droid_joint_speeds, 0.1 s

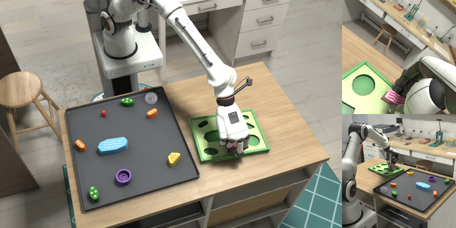R joints -23 39 79 -34 36 31, 757 274 907, -1 1 -100, 100 1 -1, 22, tips 21 45 177, 33 88 178, 9 88 178, -15 61 79, -31 60 72. Torso joints 475. Base. Camera 1370 -208 2040, -58 21 -79, 33 94 0

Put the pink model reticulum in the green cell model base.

[0.01, 0.05, -0.06, 0.02, 0.01, -0.03, 0.95, 0.000, 0.000, 0.000, 0.000, 0.000, 0.000, 0.000, 0.000, 0.000, 0.000, 0.000, 0.000, 0.000, 0.000, 0.000, 0.000, 0.000, 0.000, 0.00]
